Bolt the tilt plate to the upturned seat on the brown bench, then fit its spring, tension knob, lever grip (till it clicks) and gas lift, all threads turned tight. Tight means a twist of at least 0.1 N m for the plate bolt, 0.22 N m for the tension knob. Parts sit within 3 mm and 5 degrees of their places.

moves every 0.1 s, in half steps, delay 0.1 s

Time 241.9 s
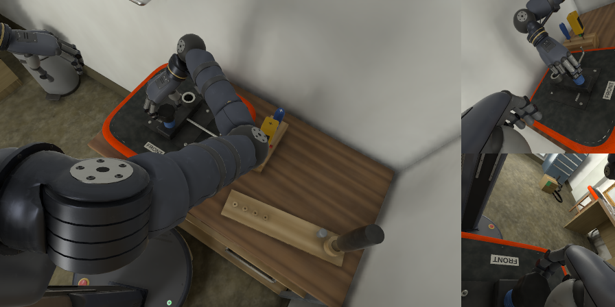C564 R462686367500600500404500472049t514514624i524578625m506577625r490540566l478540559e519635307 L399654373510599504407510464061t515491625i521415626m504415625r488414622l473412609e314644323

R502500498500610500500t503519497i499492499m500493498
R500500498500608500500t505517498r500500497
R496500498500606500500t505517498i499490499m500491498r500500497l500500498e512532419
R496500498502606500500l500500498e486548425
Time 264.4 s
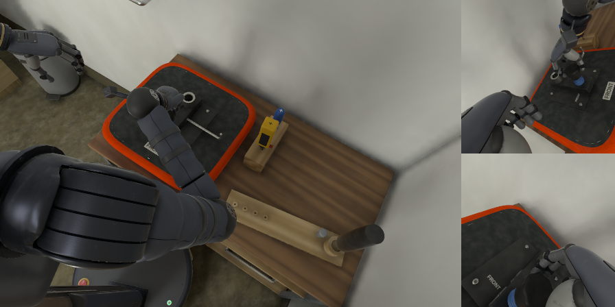C564 R462687366499600500538500592046t511515624i524577625m507577625r490541559l479539553e498661279 L399654373509599504407510464061t515491625i521415626m504415625r488414622l473412609e314644323

R496500500498598498500r499501498
R496498500498572498500
R496498500498534498500
Rt510518497m499489497r500501499l500501500
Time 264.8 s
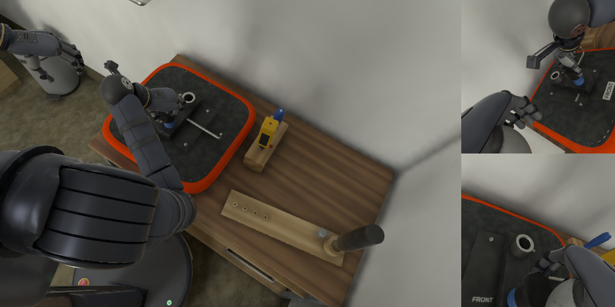C564 R462687366500600501586500551046t512516624i524577625m507578626r490542556l479540551e477664286 L399654373510599504407510464061t515491625i521415626m504415625r488414622l473412609e314644323

R500500498
R500500498500502500500t510517497m499489497
Rt505508499i499496499m499495499
Rt499500500i500501500m500501500r500499500l500499500
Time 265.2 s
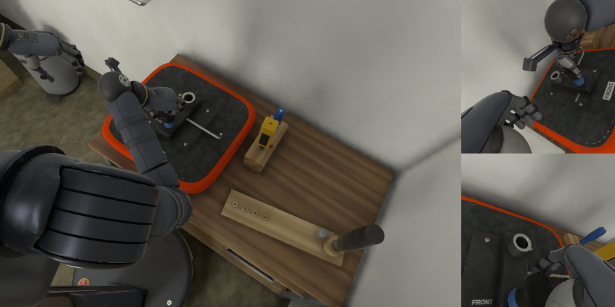C564 R462687366500600500588500548046t512516624i525577625m507578625r490543556l478541551e476664286 L399654373510599504407510464061t515491625i521415626m504415625r488414622l473412609e314644323

Rt500498500i500502500m500502500
Rt500497500i500503500m500503500
Rt500496500i500503500m500503500
Rt500497500i500503500
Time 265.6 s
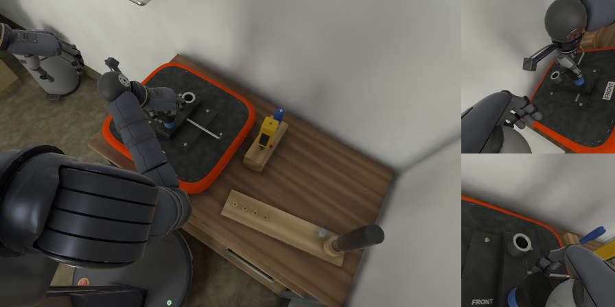C564 R462687366500600500588500547051t512514624i525579625m507581626r490542556l478540551e476664286 L399654373510599504407510464061t515491625i521415626m504415625r488414622l473412609e314644323

Rt501498500m500501500r500500502l501500502
Rt502500500i499501500r500501504l501498503
R500500500500472500500t502500500m500499500r500499504l501499505
R500500500500428500500t502500500r500499503e581494472
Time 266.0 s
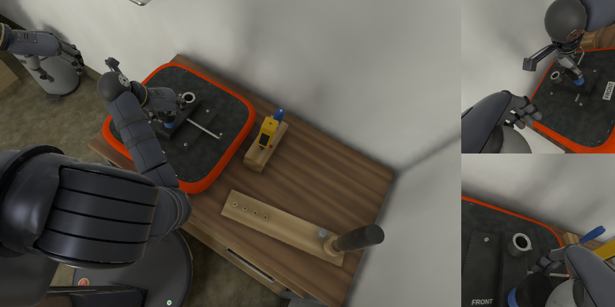C564 R462687366500600500588500547056t513511624i525582625m507583626r490542558l478540553e476664286 L399654373510599504407510464061t515491625i521415626m504415625r488414622l473412609e314644323

R502500498500400500500r500497504l500500502
R502500498500392502500l500500502
R500498498500420502500r500499503
R500498500502464502500l501500502
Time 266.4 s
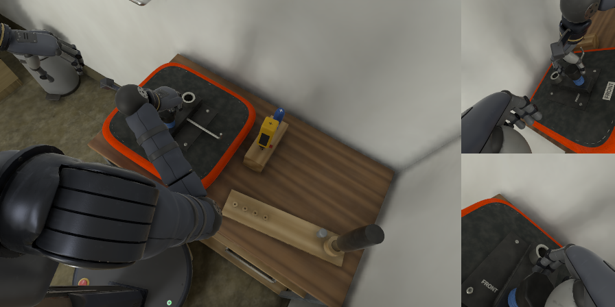C564 R462687366500600499541500591055t514511624i524582625m507582626r490539563l478539556e496661280 L399654373510599504407510464061t515491625i521415626m504415625r488414622l473412609e314644323

hold
R498500500500500500500t501501500i500499500m500499500r500501502l500500502
Rt501505500i500495500m500495500
Rm500495500l500500501
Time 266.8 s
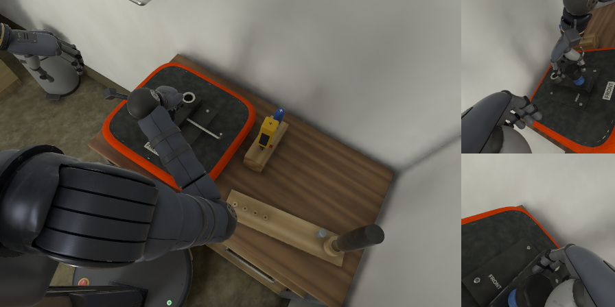C564 R461687366500600500526500597055t515512624i524582625m507582626r490539565l479539558e501659278 L399654373510599504407510464061t515491625i521415626m504415625r488414622l473412609e314644323

Rt500505500i500495500m500494500
Rt499500500i500499500m500499499
Rt500512499i499495499m499494498r500500499l500500499
Rt501523496i499490498m499489497r500500497l501500497
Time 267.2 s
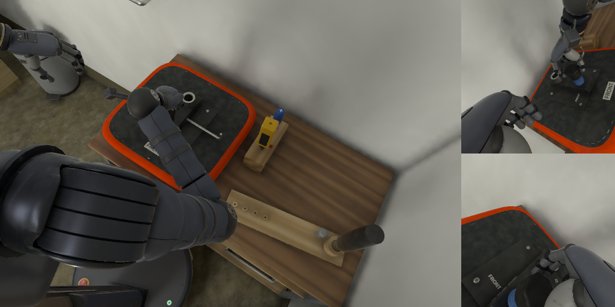C564 R462687366500600500526500596049t515514624i524578626m507579626r490540566l479539559e501659278 L399654373510599504407510464061t515491625i521415626m504415625r488414622l473412609e314644323

Rt502530493i499486497m499486496
Rr500500497
R500500500500516500500t502529493i498485498m500484496r500500497l501500497
R500500500500542500500e457514510
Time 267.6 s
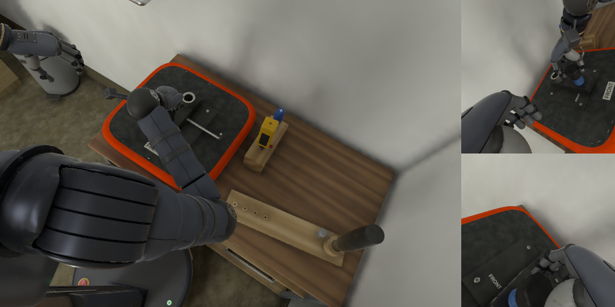C564 R461687366500600500526500596046t515516624i524577625m506578625r490540563l479539557e501659278 L399654373510599504407510464061t515491625i521415626m504415625r488414622l473412609e314644323

R502500500500560500500t504529493r500500497
R502500500500566498500t508529493r500500497l500500498
R504500498500550498500t513529493i497488497
R506500496500524500500t515527494i497489498r500501498l500501498
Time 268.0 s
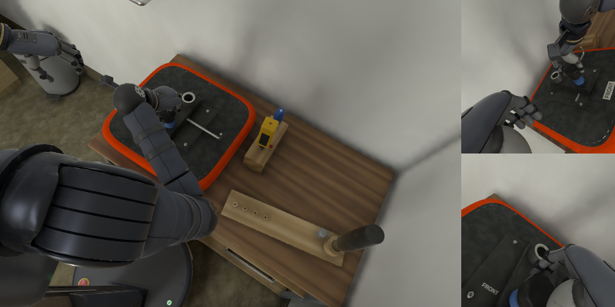C564 R461687367500600501564500577044t505517623i525575625m508579625r491540559l479539553e486663282 L399654373510599504407510463061t515491625i521415626m504415625r488414622l473412609e314644323

R506500496t518525495i497490498m498484496
Rt519524495m498485496r499501499l500501499
Rt517522496i497491499m498486497
R502500498498496500500t508511499i498495499m499493499
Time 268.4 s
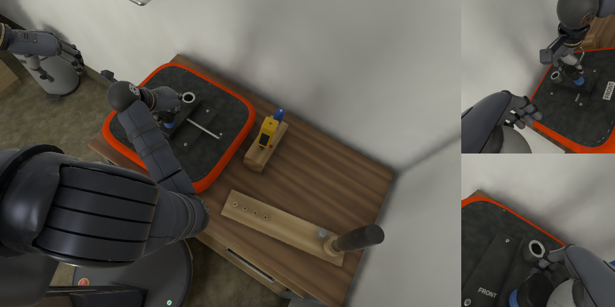C564 R461687367500600501567499574045t507517624i526575625m508579625r490541558l479540552e486663282 L399654373510599504407510464061t515491625i521415626m504415625r488414622l473412609e314644323

R502500498498484500500t498500500i500499500m501500500r501500500
R502500498498484500500t498499500i500501500m501502500
R502500498500492500500t497498500i500502500m501503500
R502484498t498497499i500503500m500504500
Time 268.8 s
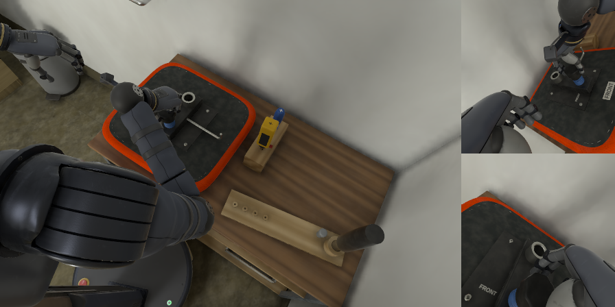C564 R461687366500600500560500580048t508515624i526577626m508580626r491541557l479540552e489663281 L399654373510599504407510464061t515491625i521415626m504415625r488414622l473412609e314644323

R504456498500502500500t505497500i498504500m499503500r499499504l500499503e503496518
R513452489502512498500t509506500i497496500m498497499r499500508l500499508e503496514
R531470476504526496500t508518499i497490499m498490498r499500506l500499505e502502494
R542486468506534496500t504504501i499497500m499496500r500501505l500500505
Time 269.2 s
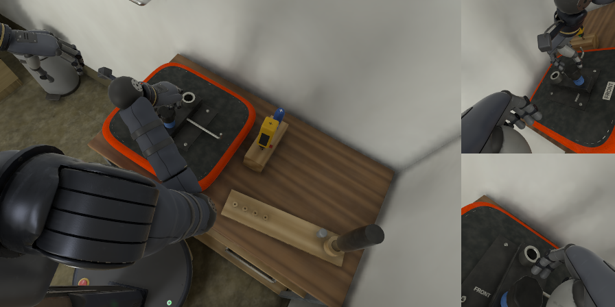C564 R464679365501600501564498577049t513515624i524578626m507581625r490540563l479539557e490662282 L399654373510599504407510464061t515491625i521415626m504415625r488414622l473412609e314644323

R546494465508536496500t502502500i500499500m500498500r500500502l500500502
R546500465508536494500t500493501i501504500m500500501
R546502465508536494500e482510463
R546500465508536496500t500497500i500501500e474510461
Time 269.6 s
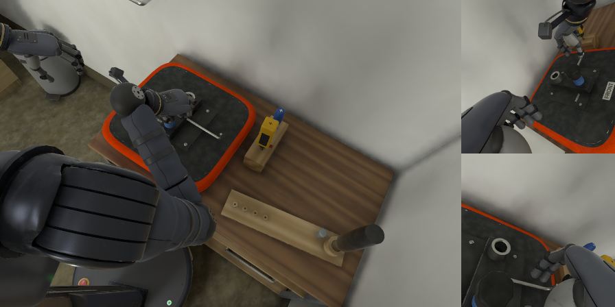C564 R474678357506600506582492556042t515519624i524576625m506577625r490540566l478539560e488664275 L399654373510599504407510464061t515491625i521415626m504415625r488414622l473412609e314644323

R544500466508536498500
R546500465508536498500
R546500467508536498500
R546500467508536498500
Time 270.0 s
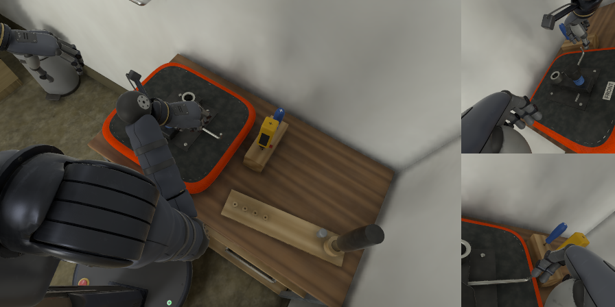C564 R483678351509599510593488534044t515517624i524576625m506576625r490540566l478539560e486665269 L399654373510599504407510464061t515491625i521415626m504415625r488414622l473412609e314644323

R546502465508536498500
R546502467508534500500
R544500468508534500500
R544500466508536500500
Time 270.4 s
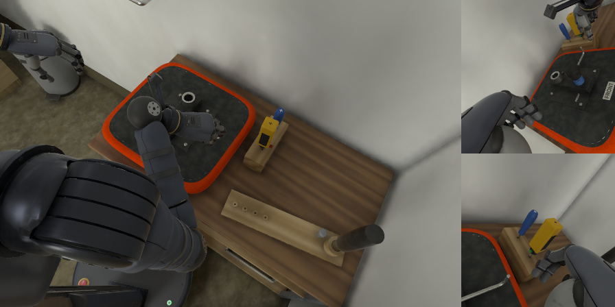C564 R495678343513598514599486504044t515517624i524576625m506576625r490540566l478539560e484666262 L399654373510599504407510464061t515491625i521415626m504415625r488414622l473412609e314644323

R546500467508536500500
R546502467508536502500e481502485
R546502467508536502500e473504487
R544504468508534502500e473504489
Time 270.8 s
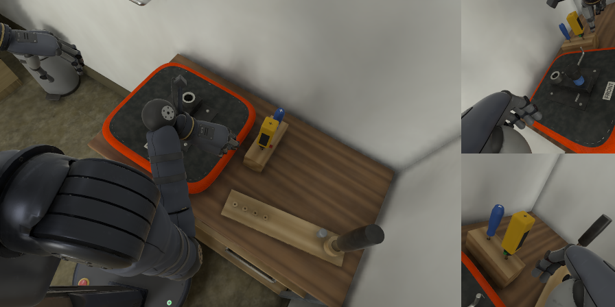C564 R505679335517597516596488476044t515517624i524576625m506576625r490540566l478539560e480666259 L399654373510599504407510464061t515491625i521415626m504415625r488414622l473412609e314644323

R544506468508534502500e478502493
R544506468506536502500e478502499
R544508468506536504500e480502503
R544510470506534504500e482502507
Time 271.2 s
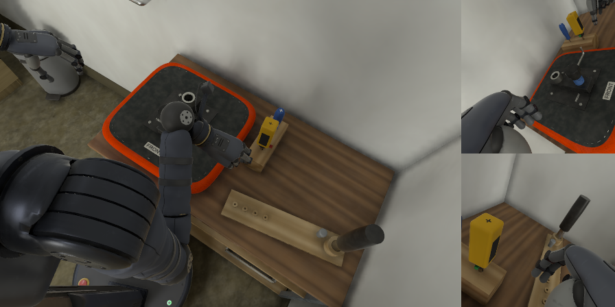C564 R514680329519597517588491453044t515517624i524576625m506576625r490540566l478539560e476667258 L399654373510599504407510464061t515491625i521415626m504415625r488414622l473412609e314644323

R544512470506534504500e482502509
R544512470506536504500e485502515
R542512470506536504500e487502519
R542514470504536504500e489502523
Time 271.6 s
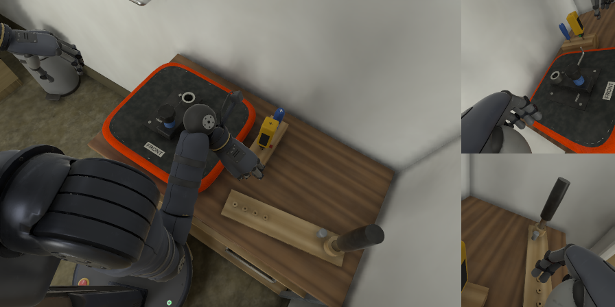C564 R525683321520597516570497429044t515517624i524576625m506576625r490540566l478539560e472667261 L399654373510599504407510464061t515491625i521415626m504415625r488414622l473412609e314644323

R544516470504534504500e491500525
R545518472504534504500e494500528
R543520472504536506500e498500532
R541520472502536506500e502498534
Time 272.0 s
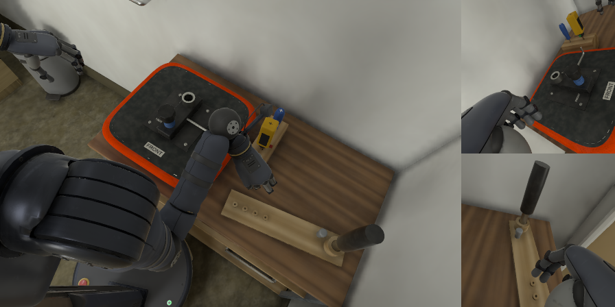C564 R534686315521597515552502415044t515517624i524576625m506576625r490540566l478539560e470667266 L399654373510599504407510464061t515491625i521415626m504415625r488414622l473412609e314644323

R541522472502536506500e508496534
R543524472502536506500e512496535
R543524472502534506500e516496535
R541524472500534504500e520496535
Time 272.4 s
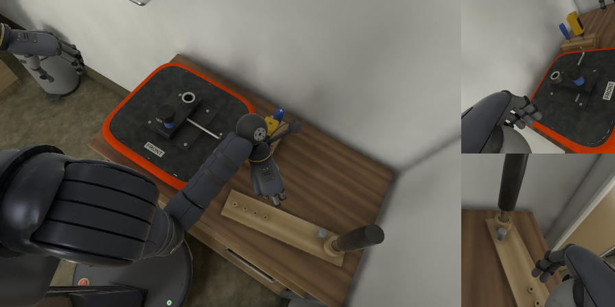C564 R543691308520597511526506404044t515517624i524576625m506576625r490540566l478539560e472666273 L399654373510599504407510464061t515491625i521415626m504415625r488414622l473412609e314644323

R541526472500536504500e526494537
R541528472500536506500e532490536
R543528474498536506500
R543526472498536506500
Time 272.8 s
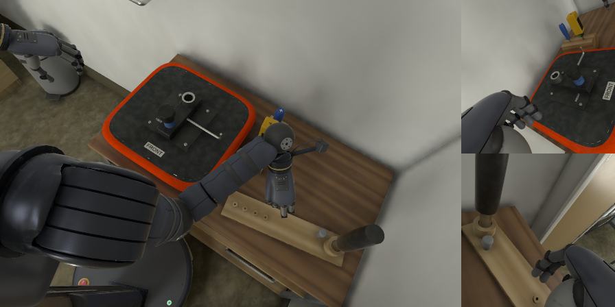C564 R553698301518598506496507400044t515517624i524576625m506576625r490540566l478539560e480664283 L399654373510599504407510464061t515491625i521415626m504415625r488414622l473412609e314644323

R541526472498536506500
R545526472498534506500
R550526469496534506500
R554524467496530506500e567472524
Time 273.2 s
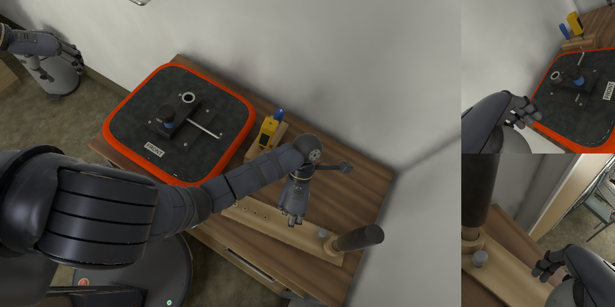C564 R561703296514599501472505404044t515517624i524576625m506576625r490540566l478539560e488661287 L399654373510599504407510464061t515491625i521415626m504415625r488414622l473412609e314644323

R556520467494522506500e564466529
R558514469496514504500e560464527
R556510471e557468511
R552508471
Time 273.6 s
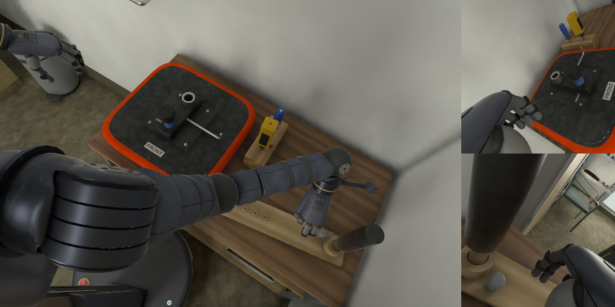C564 R573708288509600496455500411044t515517624i524576625m506576625r490540566l478539560e503654293 L399654373510599504407510464061t515491625i521415626m504415625r488414622l473412609e314644323

R549504473500500498500
R533502482
R514500493
R502500500500500500500
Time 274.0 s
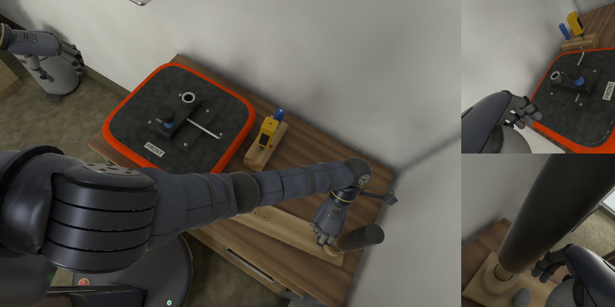C564 R583709283509599495454500411044t515517624i524576625m506576625r490540566l478539560e513649291 L399654373510599504407510464061t515491625i521415626m504415625r488414622l473412609e314644323

hold
hold
R498512500
R498532498
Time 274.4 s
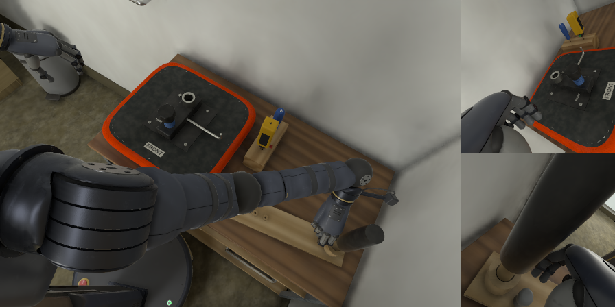C564 R583709283509599495454500411044t515517624i524576625m506576625r490540566l478539560e513649291 L399654373510599504407510464061t515491625i521415626m504415625r488414622l473412609e314644323

R500540498
R500532500
R500518500
R500506500
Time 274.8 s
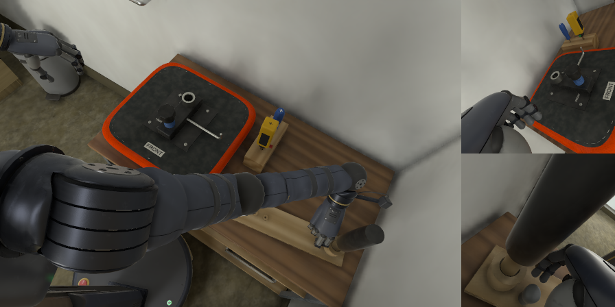C564 R583717283509599495454500411044t515517624i524576625m506576625r490540566l478539560e515648290 L399654373510599504407510464061t515491625i521415626m504415625r488414622l473412609e314644323

hold
Rt500501500i500499500m500499500
Rt500509500i500491500m500491500
Rt500512500i500488500m500488500
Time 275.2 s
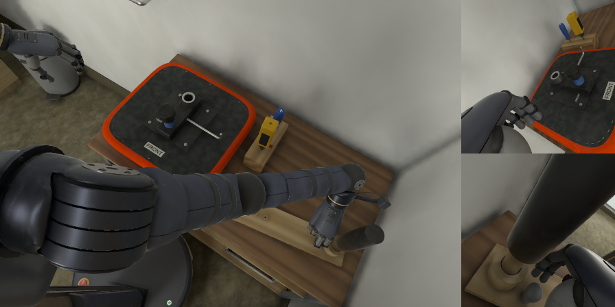C564 R583717283509599495454500411043t515518624i524575625m506576625r490540566l478539560e515647290 L399654373510599504407510464061t515491625i521415626m504415625r488414622l473412609e314644323

Rt500512500i500488500m500488500
Rt500509500i500495500m500495500
Rt500500501i500495500m500495500
Rt501510497i499494498m500495498r500500499l500500499
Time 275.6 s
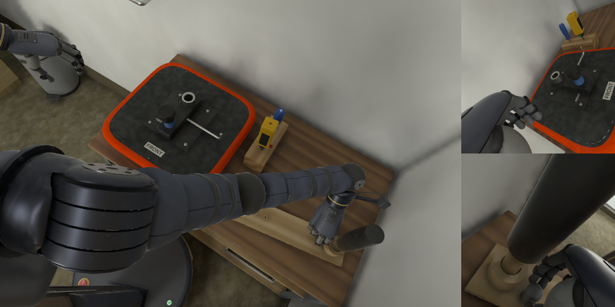C564 R583717283509599495454500411021t515528625i524564626m506564626r490540566l478539560e515648290 L399654373510599504407510464061t515491625i521415626m504415625r488414622l473412609e314644323

Rt502521492i498489496m499489495r500500497l501500497
Rt503530487i498487494m499487493
Rr500500497l501501497
Rt503529488i498484495m500486494r500500497l501501497
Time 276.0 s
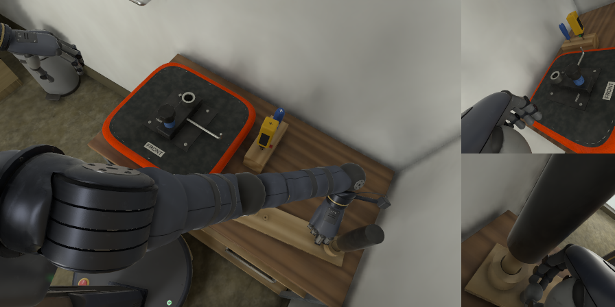C564 R583717283509599495454500411017t515530624i524563625m506562625r490540563l479539557e515648290 L399654373510599504407510464061t515491625i521415626m504415625r488414622l473412609e314644323

hold
Ri497483495r500500497l500500498
Rr500500497l500500498
hold
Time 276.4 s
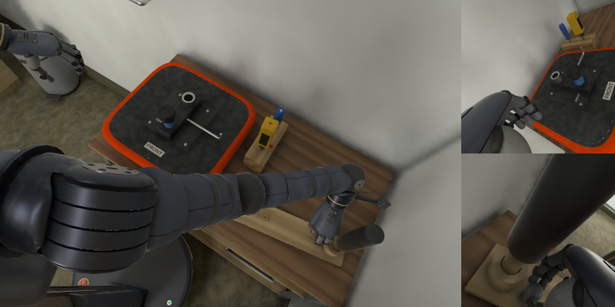C564 R583717283509599495454500411017t515531624i524563626m506562625r490540560l479540554e515648290 L399654373510599504407510464061t515491625i521415626m504415625r488414622l473412609e314644323

Rr500501498l500501498
R502500500
hold
Rt502528489r499501499l500501499
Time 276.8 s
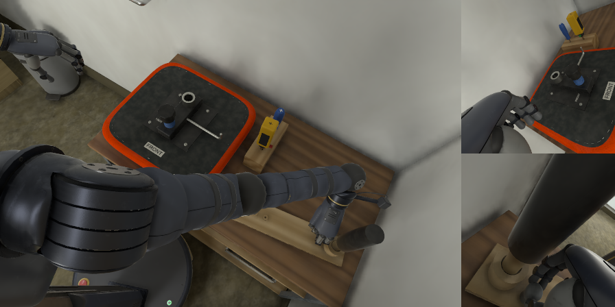C564 R584717283509599495454500411017t515531624i524563626m506562625r490541558l479541552e516647290 L399654373510599504407510464061t515491625i521415626m504415625r488414622l473412609e314644323

hold
hold
R498482500t503527489i498484494r500501499
R496466500
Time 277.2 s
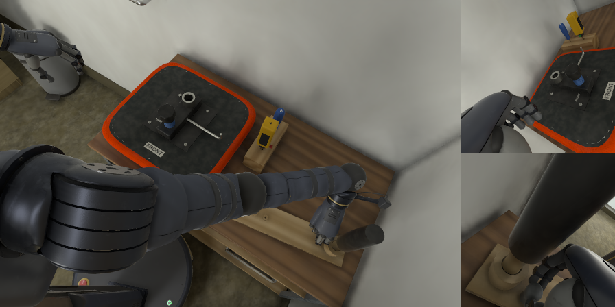C564 R583716283509599495454500411017t515530624i524563626m506562625r490542557l478542551e515648291 L399654373510599504407510464061t515491625i521415626m504415625r488414622l473412609e314644323

R480462509
R461466518
R445472527498496500500
R438478529498490500500e426526530
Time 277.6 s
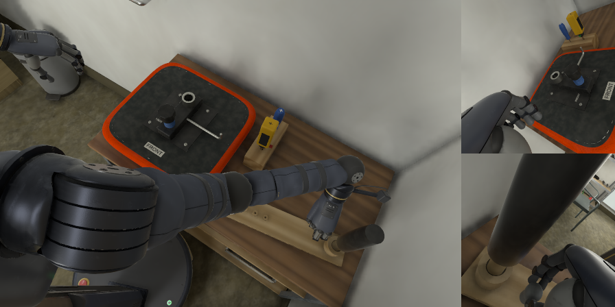C564 R578709285509599495454500411017t515530624i525563625m506562625r490542556l478542551e509651292 L399654373509599504407510464061t515491625i521415626m504415625r488414622l473412609e314644323

R435482526500480500500e415528525
R437482521500468500500
R445482515498464500500
R453484513500464500500
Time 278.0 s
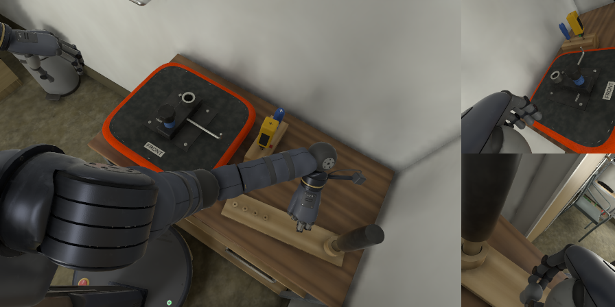C564 R563704291510599497475500403017t515530624i525563625m506562625r490542556l478542551e487659295 L399654373510599504407510464061t515491625i521415626m504415625r488414622l473412609e314644323

R457484510500462502500
R459484510500462502500e448522457
R459484512500464500500e460522436
R459484512500464500500e472520425
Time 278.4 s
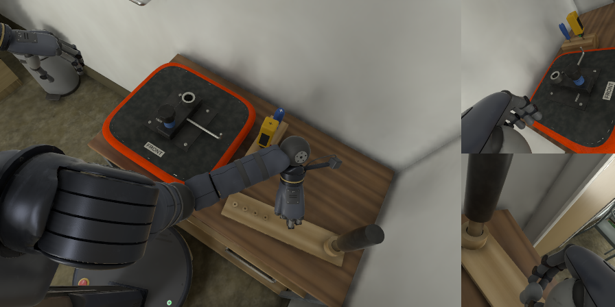C564 R554701294510599500500500400017t515530624i525563625m506562625r490542556l478542551e477663289 L399654373510599504407510464061t515491625i521415626m504415625r488414622l473412609e314644323

R461484514500464500500e482516425
R461486516500464500500e484512433
R463484518500462500500e487506441
R463484522500462502500e491504444
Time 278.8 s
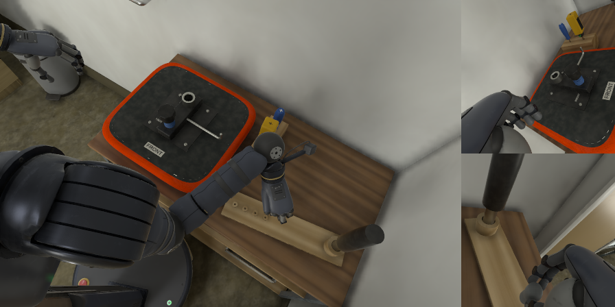C564 R544697298510599503532499405017t515530624i525562625m506562625r490542556l478542551e471667270 L399654373510599504407510464061t515491625i521415626m504415625r488414622l473412609e314644323

R463484522500464502500e491502454
R465484522500464500500e486500463
R467484524500464500500e484500469
R467484526500464500500e488498471
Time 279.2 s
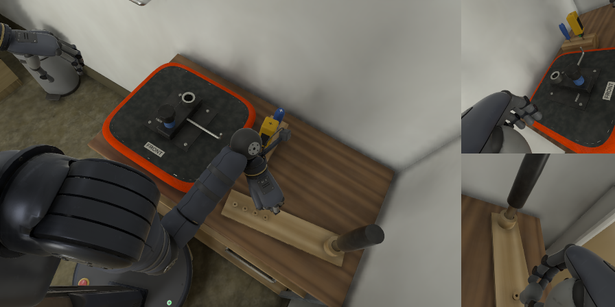C564 R537694302509599505554499416017t515530624i525562625m506562625r490542556l478542551e469667263 L399654373510599504407510464061t515491625i521415626m504415625r488414622l473412609e314644323

R467484528502464502500
R468482530502462502500
R470482530500462500500
R470484530500464500500
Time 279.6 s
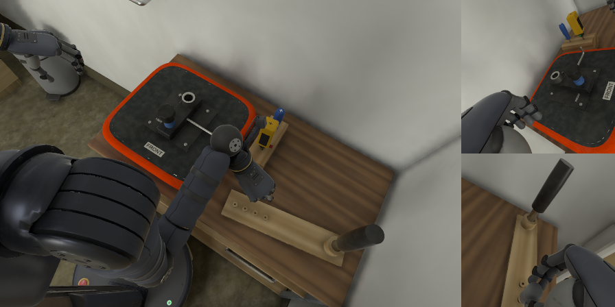C564 R530690309507599508576500434017t515530624i525562625m506562625r490542556l478542551e467667257 L399654373510599504407510464061t515491625i521415626m504415625r488414622l473412609e314644323

R470484532500464500500
R472484532500462500500e511498481
R474484531500464500500e515498481
R474484533500464500500e515498487
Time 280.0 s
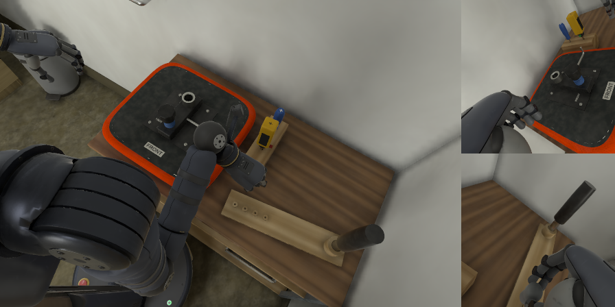C564 R523686316505600509591499458017t515530624i525562625m506562625r490542556l478542551e467666253 L399654373510599504407510464061t515491625i521415626m504415625r488414622l473412609e314644323

R474484535500462500500e516498491
R476484535500462502500t503526490m499487494r500501499e518500493
R478484535502464502500e520500495
R478484537502464500500
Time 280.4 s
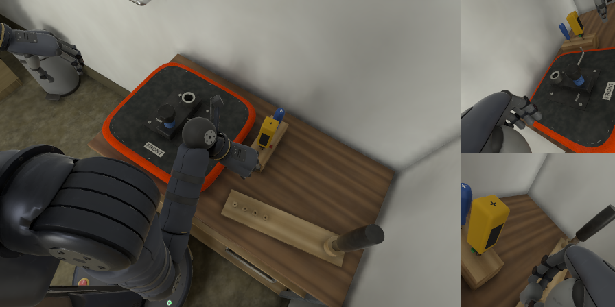C564 R517682325501600510599500489017t515530624i525562625m506562625r490543556l478542551e472666251 L399654373510599504407510464061t515491625i521415626m504415625r488414622l473412609e314644323

R478484537500464500500e534498498
R480484539500464500500e558494499
R482486539500462500500e556492501
R484486539500462502500e538494508
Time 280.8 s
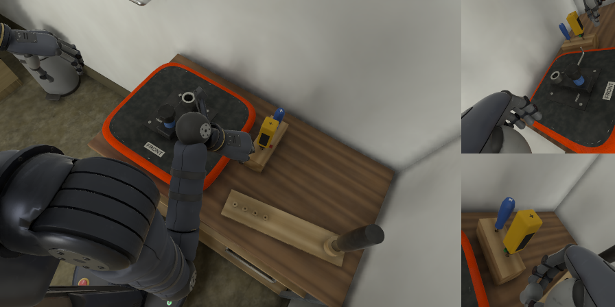C564 R513679333499600509599499517017t515530624i524562625m506562625r490543556l478542551e482665251 L399654373510599504407510464061t515491625i521415626m504415625r488414622l473412609e314644323

R482486541502464502500e521498517
R482486543502464500500e513502519
R484486543500462500500
R486486543500462500500
